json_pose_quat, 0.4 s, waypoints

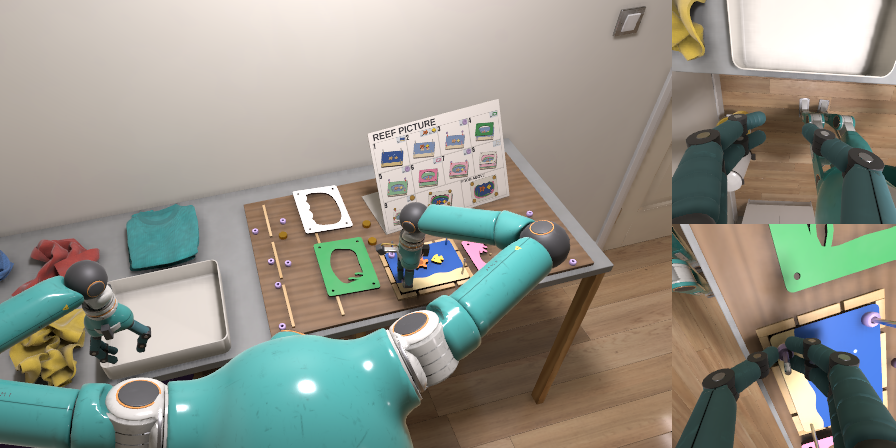R 411 -362 63, 6 2 -100, 96 -26 6, 7, tips 0 -13 145, 12 10 146, -12 11 146. L 306 308 185, 0 0 -100, 0 -100 0, 38, tips 0 28 145, 12 -27 147, -12 -27 147. Base. Camera -429 10 1174, 69 -16 -71, -26 -96 -4
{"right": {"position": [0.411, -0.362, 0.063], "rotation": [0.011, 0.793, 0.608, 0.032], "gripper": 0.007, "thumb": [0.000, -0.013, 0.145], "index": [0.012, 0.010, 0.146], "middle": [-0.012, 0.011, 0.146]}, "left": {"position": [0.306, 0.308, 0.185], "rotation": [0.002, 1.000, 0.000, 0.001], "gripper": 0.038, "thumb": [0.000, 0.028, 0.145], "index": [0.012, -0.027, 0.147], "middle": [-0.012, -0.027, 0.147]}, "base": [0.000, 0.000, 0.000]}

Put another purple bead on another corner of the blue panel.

{"right": {"position": [0.410, -0.361, 0.046], "gripper": 0.000, "thumb": [0.000, -0.004, 0.141], "index": [0.012, 0.001, 0.143], "middle": [-0.012, 0.004, 0.143]}, "left": {"index": [0.012, -0.027, 0.146], "middle": [-0.012, -0.027, 0.146]}}
